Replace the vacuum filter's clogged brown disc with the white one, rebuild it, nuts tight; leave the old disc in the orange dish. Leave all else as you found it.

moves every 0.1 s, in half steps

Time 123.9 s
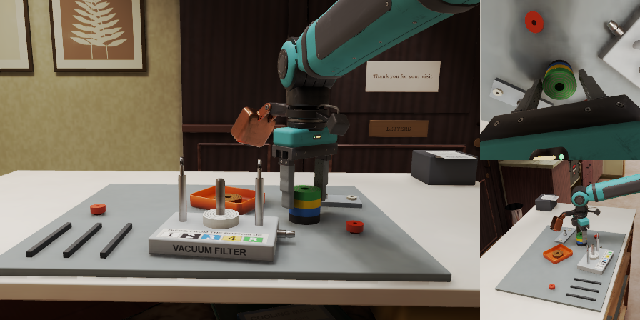C510 R528550410500600500420500440068

R500546498
R500526498
hold
hold
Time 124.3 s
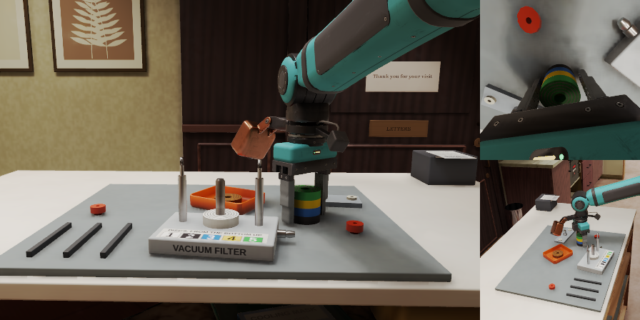C510 R529557410500600500420500440068

R498500498500498500460
R498498498500498500460
R498498498500500500460
R498498498500500500490
R498498498500500500490
R498498498500500500490
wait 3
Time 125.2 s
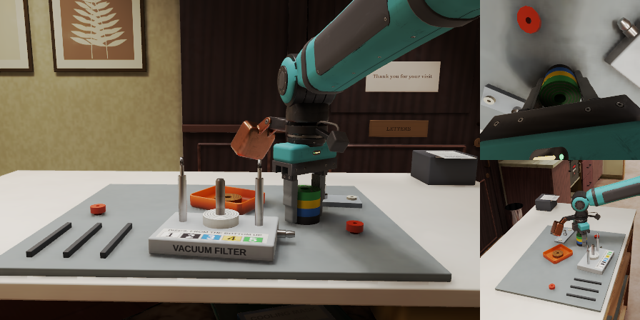C510 R529557410500600500420500440053

hold
R498482498
R497462495
R489428492
R481402484
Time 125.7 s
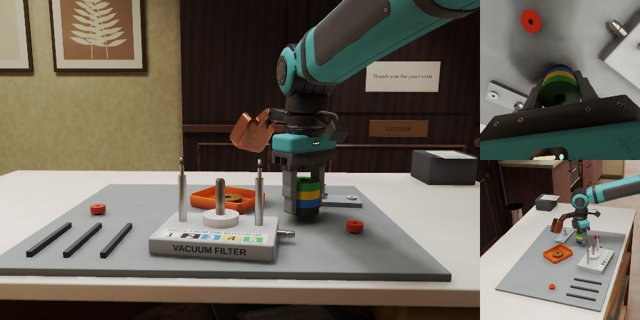C510 R528551409500600500420500440053

R465384474
R449378463
R432380453
R421388447
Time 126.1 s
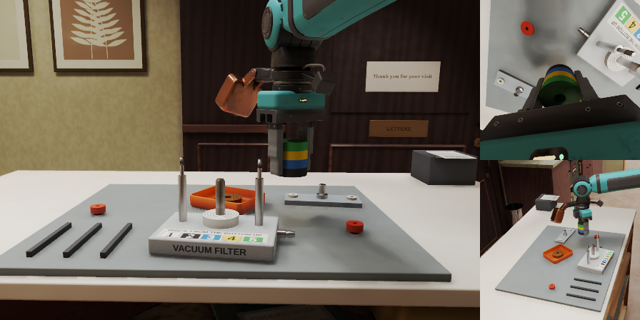C510 R520533404500600500420500440053

R412402441
R403414435
R400434430
R400456430
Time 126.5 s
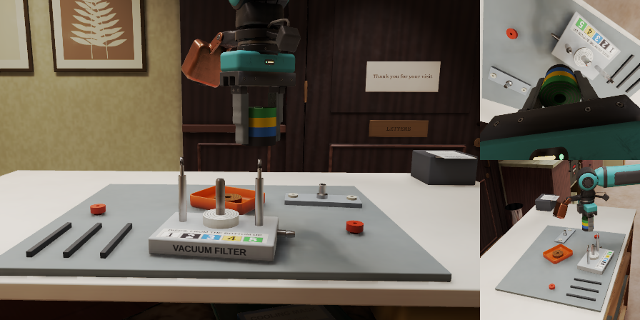C510 R508522396500600500420500440053

R412492441
R427520450
R450548465
R468560475
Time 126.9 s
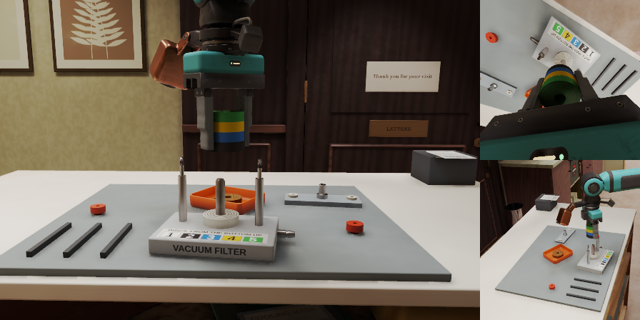C510 R495524388500600500420500440053

R484556487
R493544492
R499526496
R498512498
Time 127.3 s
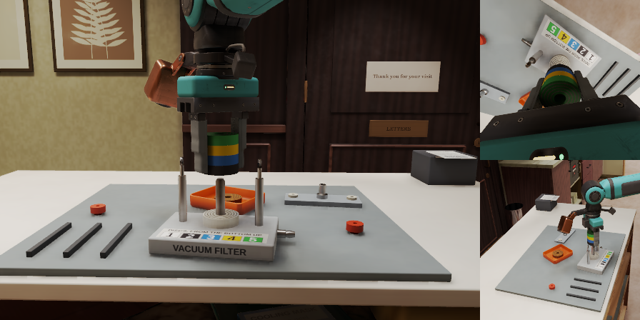C510 R493531386500600500420500440053

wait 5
R502498498
hold
R504498499
hold
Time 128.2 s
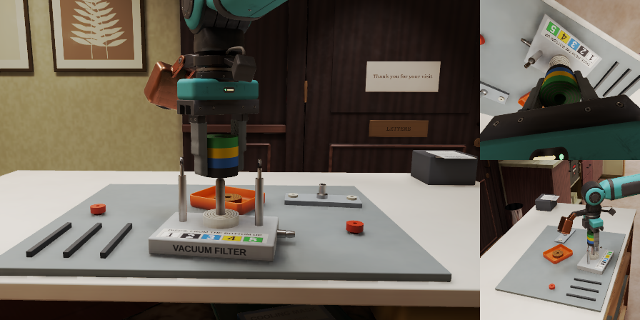C510 R493532387500600500420500440053

hold
hold
hold
R500502498
R500510498
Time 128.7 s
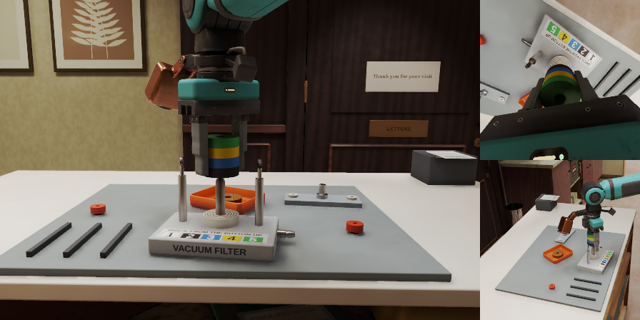C510 R493532387500600500420500440053

R500516498
R500520498
R500526498
R500532498
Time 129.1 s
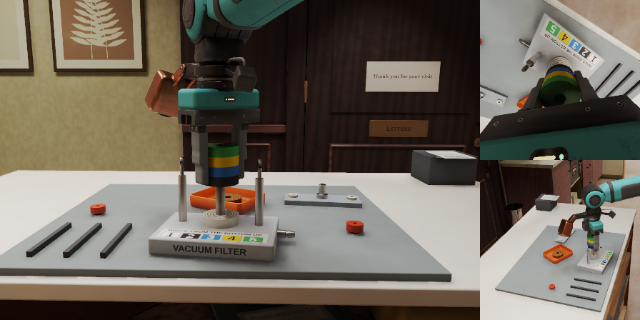C510 R493535387500600500420500440053

R500540500
R500544498
R500544498
R500542498
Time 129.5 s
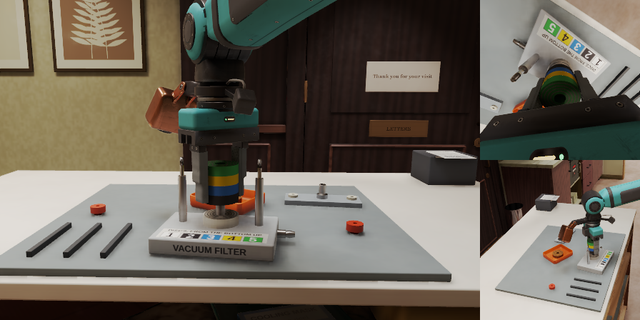C510 R493543387500600500420500440053

R500536498
R500528498
hold
hold
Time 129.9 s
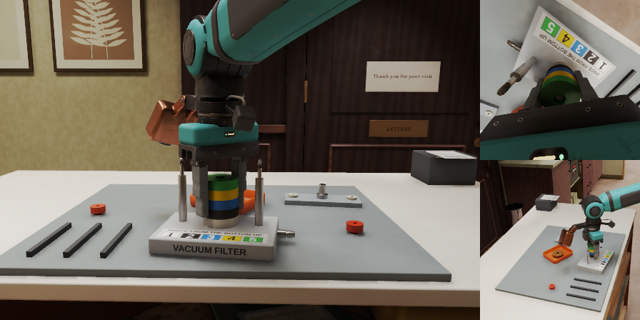C510 R493547387500600500420500440053

hold
R500498498
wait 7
R500498498500500500510
R500498498500500500503
hold
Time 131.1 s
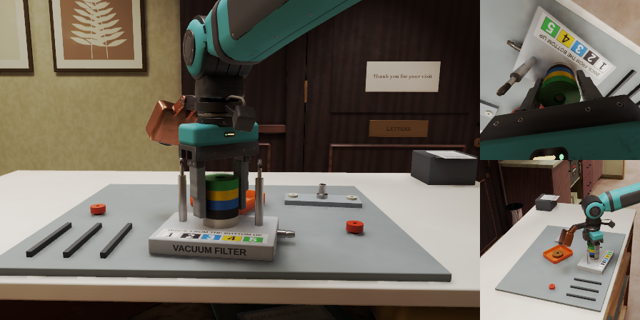C510 R493547387500600500420500440056

hold
R500496498500500500512
hold
hold
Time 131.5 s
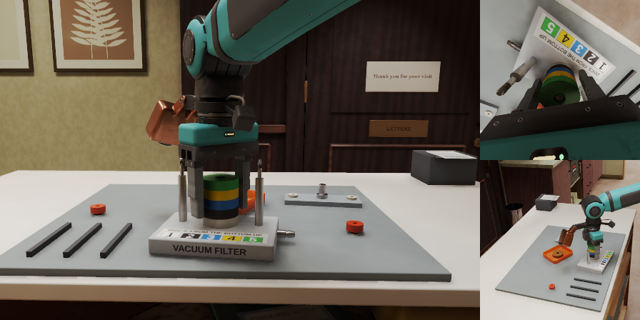C510 R493547387500600499420500440068

hold
R502482498
R502464498502500500500
R502434498
R502416500
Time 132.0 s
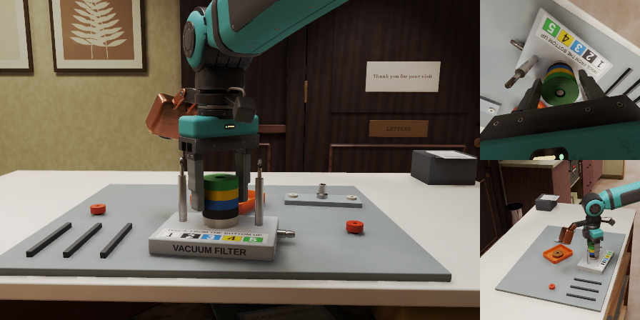C510 R493544387500600500420500440068

R505418505500502500500
R514434513500506500500
R534458534500516500500
R556474555500526500500
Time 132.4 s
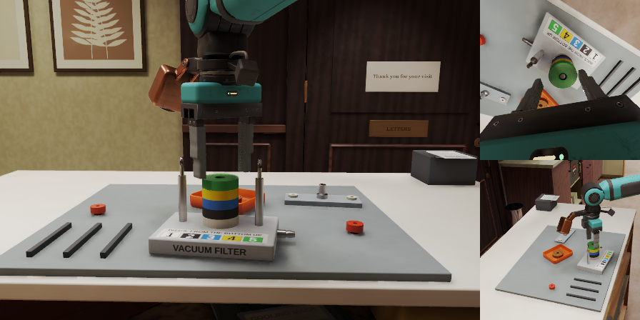C510 R495532388500600500419500442068

R580488578500536500500
R595496593500542500460
R605504604500546500460
R609508606500548500460
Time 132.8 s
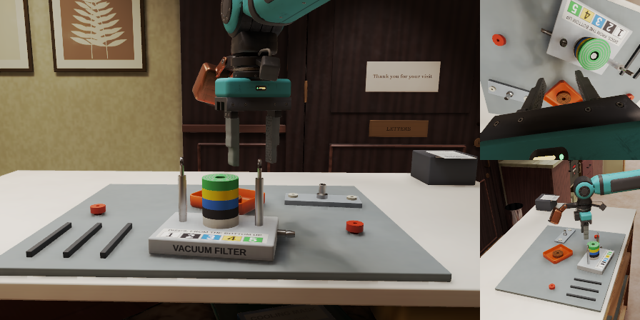C510 R508531401500600500409500459045

R608512608500548500481
R607518606500548498500
R607522606500548498500
R605528604500548498500
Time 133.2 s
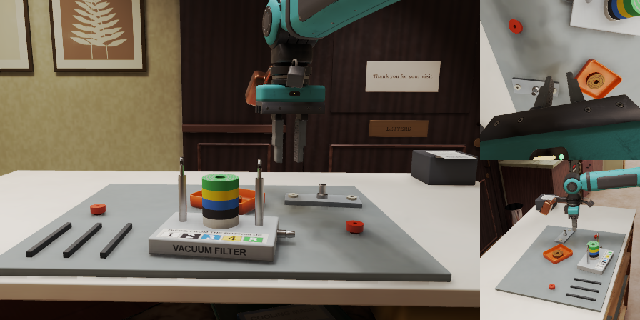C510 R524534418500600499401499484026

R602536601502546498500
R593544593502544498500
R573548572502536498500
R549546549500528498500
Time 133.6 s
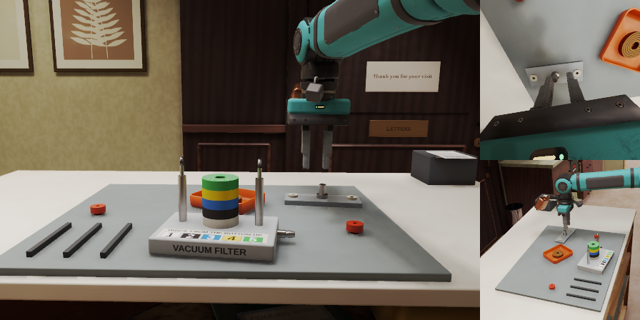C510 R539540433500600500400500508026

R525532526500518498500
hold
hold
hold
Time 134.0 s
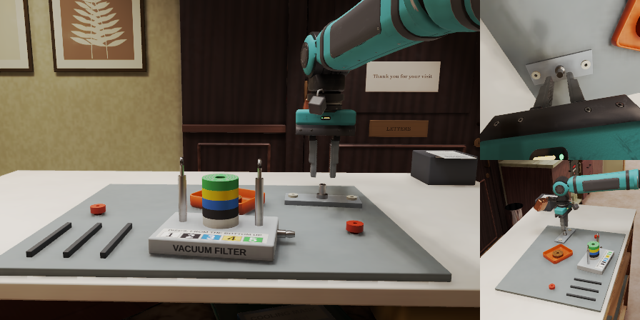C510 R542544437500600500401500516026

hold
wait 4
R499506496
R499516496
R498530498
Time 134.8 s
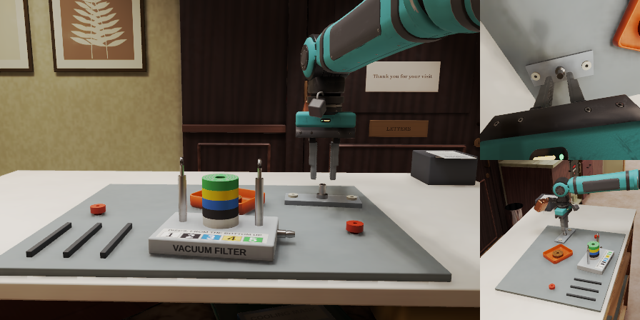C510 R542546436500600500401501516026

R500538498
R500538498
R500530498
R498518498
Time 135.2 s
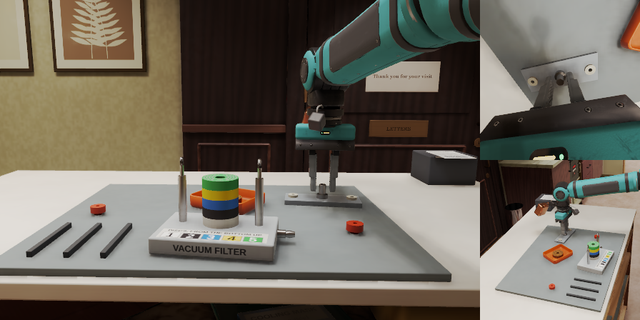C510 R542551437500600500401501516026

R498508498
hold
R501498496500500500474
hold
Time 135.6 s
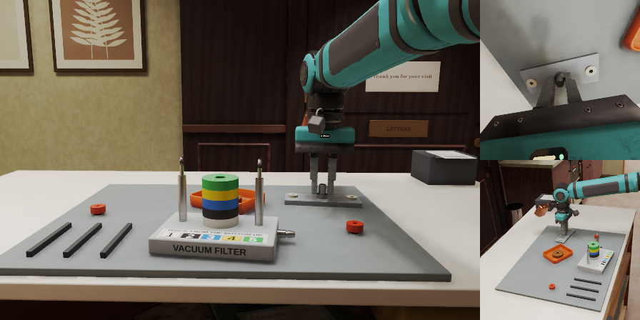C510 R542553437500600500401500516014

hold
R498498498
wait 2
R498488498
R498478498
R495458493
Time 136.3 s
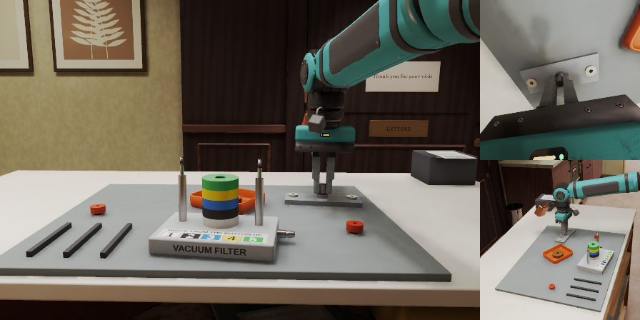C510 R542552437500600499401500516013

R489442485
R475428472
R463424462
R451426449
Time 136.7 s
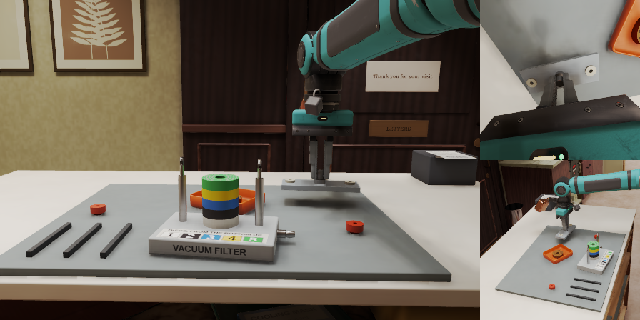C510 R540544435500600500401500516013

R443430441
R438434434
R435440431
R433444429
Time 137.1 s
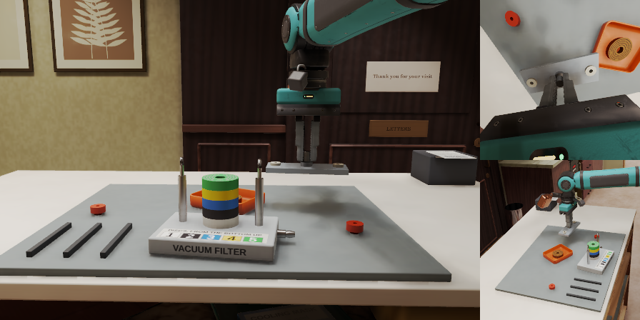C510 R531533425501600500401501516013

R431450428
R430454426
R430456426
R428458424
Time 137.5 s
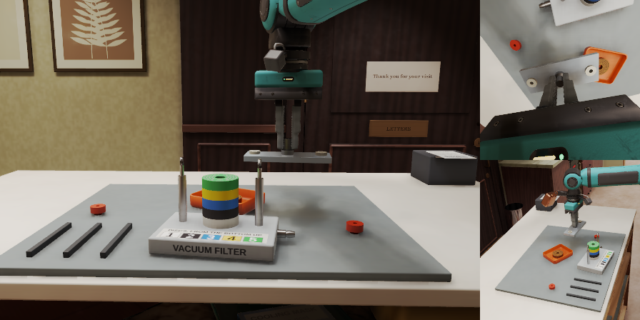C510 R520526414501600500401501516013

R428462424
R426464423
R428466424
R426470423
